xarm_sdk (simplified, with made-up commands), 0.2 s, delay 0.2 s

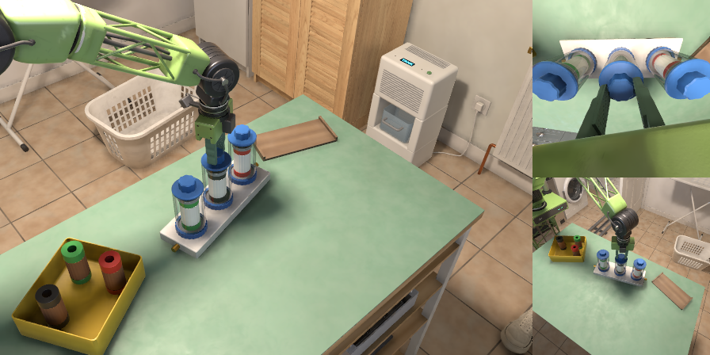R 1005 -45 179, 0 0 -100, 81 59 0, 38. Base. Camera 520 -896 1054, 43 58 -69, 82 -58 3
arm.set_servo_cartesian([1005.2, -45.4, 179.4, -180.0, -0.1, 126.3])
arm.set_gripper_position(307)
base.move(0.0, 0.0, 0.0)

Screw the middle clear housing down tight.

arm.set_servo_cartesian([1005.2, -45.3, 179.4, -179.8, 0.4, 88.6])
arm.set_gripper_position(227)
base.move(0.1, 0.0, 0.0)
